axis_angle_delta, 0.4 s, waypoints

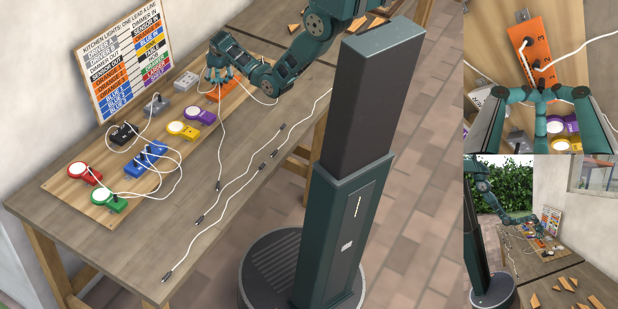R 560 42 68, 2 0 -100, -90 43 -2, 0, tips 0 -5 135, 6 3 136, -6 4 135. Base. Camera -834 931 1346, 58 -40 -71, -56 -83 1

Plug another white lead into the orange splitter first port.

position: -0.5 -0.3 -2.5; rotation: 0.16 0.98 -0.10 1.6; gripper: 3.0; thumb: 0.0 2.2 -2.2; index: -2.9 -1.7 -3.6; middle: 2.9 -1.7 -3.5
base: 0.0 0.0 0.0
